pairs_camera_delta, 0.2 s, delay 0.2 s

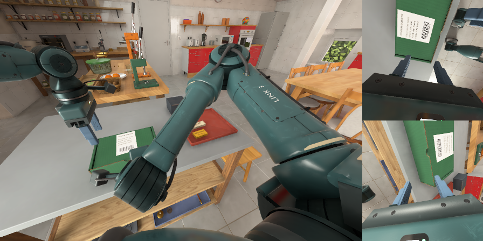R -112 141 382, -25 22 94, -27 -95 15, 60. L -272 41 384, 0 80 59, 36 55 -75, 60. Base. Head -26 36. Camera 447, 0 -81 -59

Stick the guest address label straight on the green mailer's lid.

R: position x=-1 y=-1 z=+1 rotation rx=+0.1 ry=+0.1 rz=+0.1 | L: position x=-2 y=-1 z=-1 rotation rx=-0.1 ry=-0.1 rz=+0.1 | base forward=+0 left=+0 turn_left=+0.0 | head pan=+0.1 tilt=+0.0
